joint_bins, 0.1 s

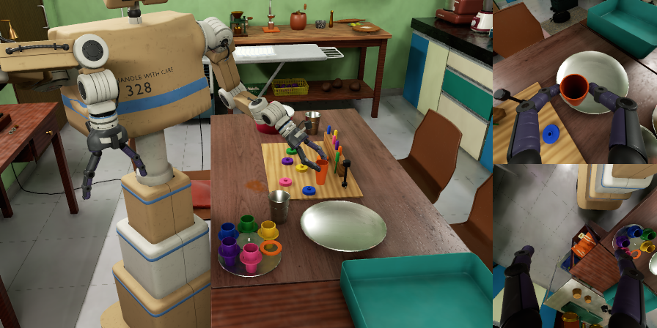R joints 116 43 -101 128 -84 19 85, 309 -268 361, 0 0 -100, 0 100 0, 126, tips 0 -74 146, 0 74 147. L joints -21 26 -2 121 8 -53 118, 399 406 185, 76 20 -62, 25 -97 -1, 38, tips 0 27 146, 0 -28 146. Torso joints 615. Base. Camera 1178 -628 882, -65 59 -48, 68 74 -2

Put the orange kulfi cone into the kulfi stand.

128 128 128 128 128 128 128 255 128 128 128 128 128 128 136 126 121 125 119 129 128 47 128 128 128 128 128 128 128 128 128 128
